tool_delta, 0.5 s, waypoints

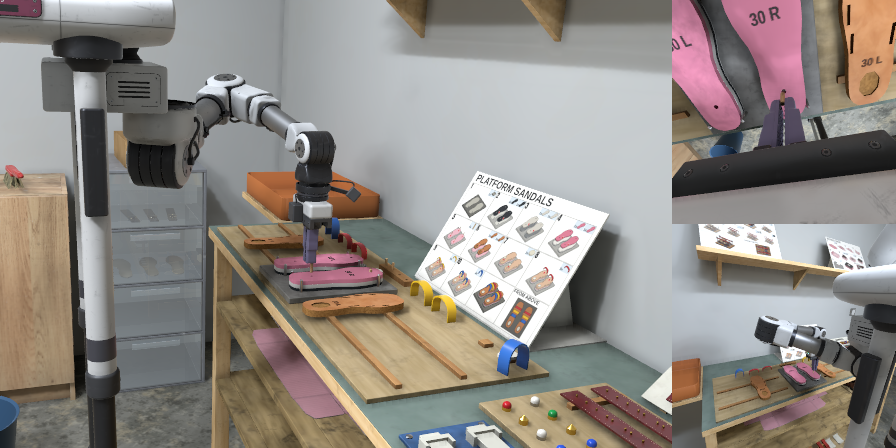R -30 420 1376, 0 100 0, 36 0 -93, 5. Base. Camera 508, 1 25 97, 100 -6 0

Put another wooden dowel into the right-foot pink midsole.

R500501505500500500495 B500500500
